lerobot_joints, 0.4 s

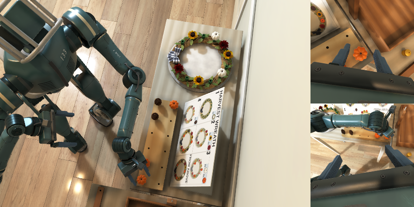R joints 63 51 -23 140 -91 88 25, 357 -120 1127, 47 60 -65, 80 -59 3, 110. L joints 71 2 -75 63 -140 68 50, 641 -54 882, 59 -14 -80, -22 -97 0, 60. Torso joints 357. Base. Camera 854 -151 2336, -26 25 -93, 73 69 -2
{"right_j1.pos": 63.0, "right_j2.pos": 51.2, "right_j3.pos": -23.0, "right_j4.pos": 140.1, "right_j5.pos": -90.5, "right_j6.pos": 87.8, "right_j7.pos": 24.6, "right_grip.pos": 100, "left_j1.pos": 71.3, "left_j2.pos": 1.7, "left_j3.pos": -75.1, "left_j4.pos": 63.2, "left_j5.pos": -140.5, "left_j6.pos": 68.2, "left_j7.pos": 49.8, "left_grip.pos": 54, "t1.pos": 356.8, "forward.pos": 0.0, "left.pos": 0.0, "turn_left.pos": 0.0}

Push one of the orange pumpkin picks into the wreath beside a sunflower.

{"right_j1.pos": 62.9, "right_j2.pos": 51.2, "right_j3.pos": -22.9, "right_j4.pos": 140.1, "right_j5.pos": -90.5, "right_j6.pos": 87.8, "right_j7.pos": 24.6, "right_grip.pos": 100, "left_j1.pos": 68.9, "left_j2.pos": 1.4, "left_j3.pos": -76.4, "left_j4.pos": 61.4, "left_j5.pos": -142.2, "left_j6.pos": 65.3, "left_j7.pos": 50.4, "left_grip.pos": 51, "t1.pos": 356.8, "forward.pos": 0.0, "left.pos": -0.1, "turn_left.pos": 0.0}
